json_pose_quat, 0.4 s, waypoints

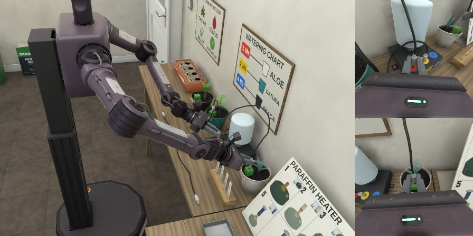R 610 -453 157, 86 6 -51, 7 -100 0, 13. L 588 -174 87, 73 -59 -36, -63 -78 -1, 13. Base. Camera 81 -1251 1000, 23 78 -58, 97 -26 3
{"right": {"position": [0.610, -0.453, 0.157], "rotation": [0.018, -0.869, -0.028, -0.493], "gripper": 0.013}, "left": {"position": [0.588, -0.174, 0.087], "rotation": [0.187, 0.776, -0.277, 0.534], "gripper": 0.013}, "base": [0.000, 0.000, 0.000]}

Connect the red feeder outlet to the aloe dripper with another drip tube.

{"right": {"position": [0.610, -0.453, 0.145], "rotation": [0.019, -0.867, -0.028, -0.497], "gripper": 0.000}, "left": {"position": [0.588, -0.174, 0.075], "rotation": [0.183, 0.777, -0.282, 0.532], "gripper": 0.000}}
